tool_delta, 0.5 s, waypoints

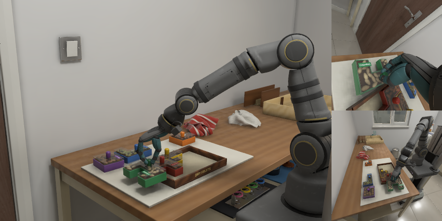R -47 411 967, 0 100 0, -97 0 26, 7, tips 13 30 103, 19 48 105, 5 52 105. Base. Camera 498, 0 25 97, 100 -1 0

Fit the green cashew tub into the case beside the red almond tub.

R467449454496502593493t501520492i499492497m500489495 B500500500
